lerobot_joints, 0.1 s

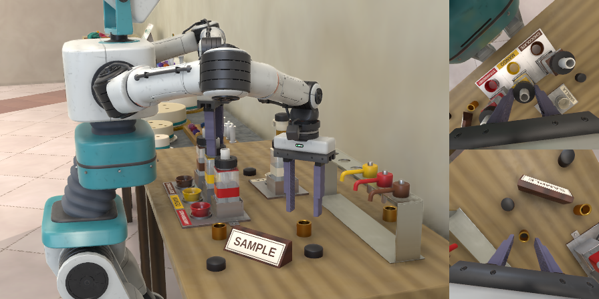R joints 113 58 -123 108 -83 74 1, 437 -305 885, 0 0 -100, -70 71 0, 56. L joints 103 12 -90 116 102 -87 73, 300 -10 965, 0 0 -100, 51 86 0, 53. Torso joints 342. Base. Camera -25 -1520 1364, 22 94 -25, 97 -23 -3
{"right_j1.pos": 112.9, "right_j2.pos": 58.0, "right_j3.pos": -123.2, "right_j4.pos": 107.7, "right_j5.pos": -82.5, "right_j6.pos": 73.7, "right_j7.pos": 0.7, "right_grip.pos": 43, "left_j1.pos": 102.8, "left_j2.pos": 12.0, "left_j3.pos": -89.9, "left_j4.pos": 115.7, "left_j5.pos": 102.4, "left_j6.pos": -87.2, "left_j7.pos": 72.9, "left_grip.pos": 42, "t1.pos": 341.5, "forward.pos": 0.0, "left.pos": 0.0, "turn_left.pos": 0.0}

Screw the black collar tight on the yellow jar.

{"right_j1.pos": 112.9, "right_j2.pos": 58.0, "right_j3.pos": -123.2, "right_j4.pos": 107.7, "right_j5.pos": -82.5, "right_j6.pos": 73.7, "right_j7.pos": 0.7, "right_grip.pos": 43, "left_j1.pos": 101.3, "left_j2.pos": 12.0, "left_j3.pos": -88.6, "left_j4.pos": 115.7, "left_j5.pos": 101.5, "left_j6.pos": -88.7, "left_j7.pos": 56.3, "left_grip.pos": 34, "t1.pos": 341.5, "forward.pos": -0.1, "left.pos": 0.0, "turn_left.pos": 0.0}
